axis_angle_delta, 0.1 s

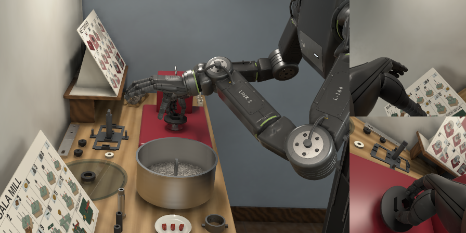R 460 -401 118, -1 0 -100, 87 -49 0, 35, tips 14 16 104, 17 64 105, 3 63 105, -10 58 102, -23 59 92. L 563 128 374, 57 0 -82, -82 0 -57, 81, tips 13 10 103, 18 -89 104, 3 -90 105, -11 -90 102, -24 -88 86. Base. Camera 532 1146 795, -4 -91 -40, -100 2 5

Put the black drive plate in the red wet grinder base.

right position: 0.1 0.0 -0.1; rotation: -0.25 -0.96 -0.12 0.3; gripper: 2.0; thumb: 0.2 2.0 -0.5; index: -0.1 -1.3 -0.2; middle: 0.0 -0.8 -0.3; ring: 0.0 0.0 0.0; little: 0.0 0.0 0.0
left position: -0.1 0.0 0.0
base: 0.0 0.0 0.0
